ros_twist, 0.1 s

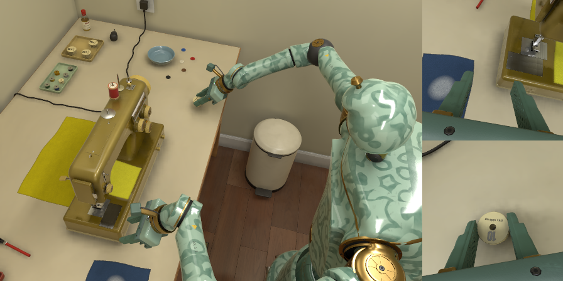R 622 -485 39, 70 2 -72, 2 -100 -1, 37. L 659 169 154, 71 1 -70, 1 -100 0, 50. Camera 409 609 1093, 9 -65 -76, -97 -21 7

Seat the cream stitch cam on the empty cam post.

right_twist: {linear: {x: 0.013, y: 0.105, z: 0.177}, angular: {x: 0.00, y: 0.00, z: 0.00}}
right_gripper: {position: 0.000}
left_twist: {linear: {x: 0.000, y: 0.001, z: 0.000}, angular: {x: 0.00, y: 0.00, z: 0.00}}
left_gripper: {position: 0.050}
